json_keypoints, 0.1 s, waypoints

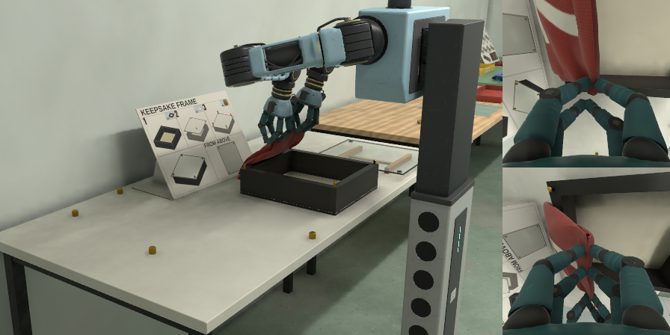R 399 -85 984, 22 23 -95, -98 5 -21, 1, tips 19 -7 129, 19 10 129, -19 8 132, -19 -7 132. L 408 63 979, 21 2 -98, -98 6 -21, 1, tips 18 17 129, 19 0 130, -19 -5 132, -19 4 132. Base. Camera -575 1591 1446, 54 -79 -30, -82 -57 0
{"right": {"points": [372.8, -112.3, 1097.8, 408.8, -85.2, 986.1, 388.6, -84.1, 981.7], "thumb": [19.3, -7.1, 129.2], "index": [18.6, 9.8, 129.2], "middle": [-18.6, 8.2, 132.2], "ring": [-18.6, -6.7, 132.2]}, "left": {"points": [382.7, 59.8, 1096.3, 397.7, 63.2, 976.9, 417.8, 62.0, 981.1], "thumb": [17.6, 16.6, 129.1], "index": [18.6, -0.2, 129.8], "middle": [-18.6, -5.5, 131.8], "ring": [-18.6, 3.5, 132.1]}, "base": [0.0, 0.0, 0.000]}

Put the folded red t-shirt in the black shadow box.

{"right": {"points": [332.5, -112.9, 1071.7, 372.3, -85.8, 961.4, 353.0, -84.8, 956.4], "thumb": [18.2, 19.9, 110.9], "index": [18.6, -28.4, 99.0], "middle": [-18.6, -36.3, 93.5], "ring": [-18.6, 36.3, 92.8]}, "left": {"points": [342.9, 59.5, 1070.4, 362.0, 62.6, 951.6, 381.4, 61.3, 956.4], "thumb": [18.8, -11.1, 114.2], "index": [18.6, 37.2, 94.3], "middle": [-18.6, 37.4, 93.3], "ring": [-18.6, -39.5, 91.6]}, "base": [0.6, 0.3, 0.000]}
